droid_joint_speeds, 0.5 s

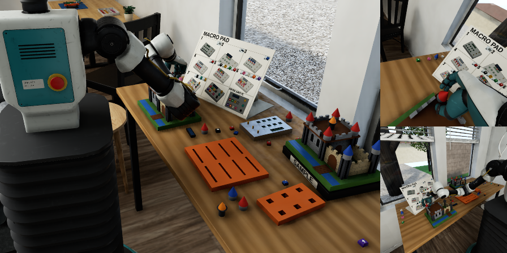R joints 6 42 114 12 -86 65, 470 -470 112, 13 8 -99, 64 -77 3, 37, tips 15 21 124, 24 73 125, 7 73 125, -10 40 62, -22 41 56. Torso joints 326. Base. Camera -1001 -171 728, 84 -22 -50, -25 -97 0

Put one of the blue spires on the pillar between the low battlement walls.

[0.19, 0.12, 0.08, 0.15, -0.25, 0.00, 0.62, 0.000, 0.000, 0.000, 0.000, 0.000, 0.000, 0.000, 0.000, 0.000, 0.000, 0.000, 0.007, 0.001, -0.001, 0.003, 0.000, 0.000, 0.000, 0.000]
